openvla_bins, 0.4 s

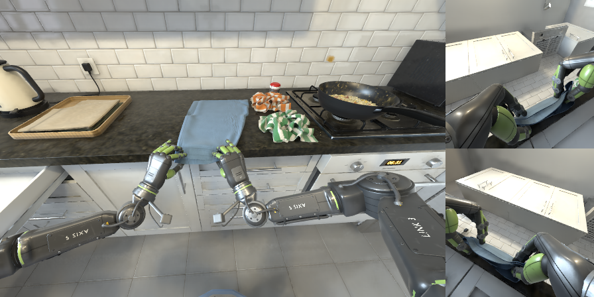R -22 23 546, -46 -36 81, -12 -88 -46, 6, tips 15 32 126, 21 50 125, 4 55 126, -12 54 122, -28 90 109. L -138 23 541, 45 -36 82, -12 88 45, 20, tips 15 -17 124, 21 -47 125, 4 -55 125, -12 -58 122, -28 -90 109. Base. Head 0 40. Camera 1282, 0 -76 -64

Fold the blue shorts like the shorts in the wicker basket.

128 128 128 128 128 128 0 128 130 127 128 129 128 128 127 128 128 125 128 128 128 128 128 127 128 128 128 128 40 128 128 128 128 128 128 128 133 127 128 134 128 128 128 128 128 128 128 128 128
